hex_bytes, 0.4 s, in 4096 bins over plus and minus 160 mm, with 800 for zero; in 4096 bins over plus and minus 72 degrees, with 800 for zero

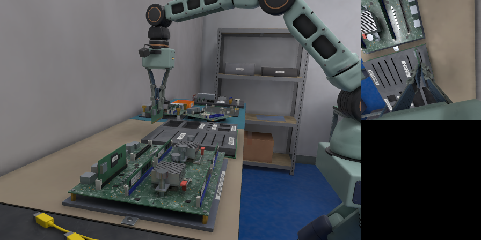R -71 138 892, 0 100 0, -97 0 23, 5. Base. Camera 252, 1 21 98, 100 -3 0

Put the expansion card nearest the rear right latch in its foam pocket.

6EA81BA248058017F2FFF800800800
